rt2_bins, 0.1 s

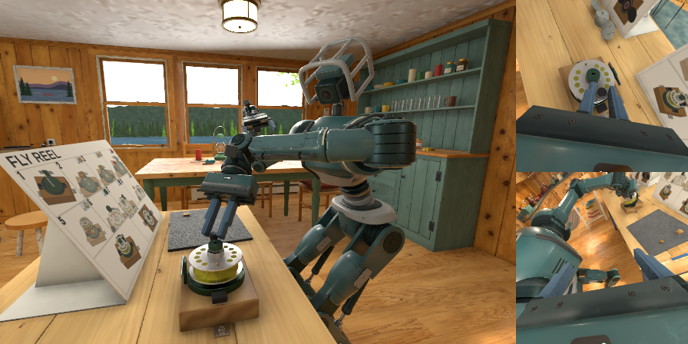R 291 -157 287, -4 90 -43, 97 -7 -23, 110. L 525 415 109, 40 60 -70, 84 -55 0, 22. Base. Camera 547 861 305, -23 -96 -18, -97 23 1

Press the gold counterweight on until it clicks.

0 128 128 128 128 128 128 0 126 124 137 128 128 128 203 128 128 128
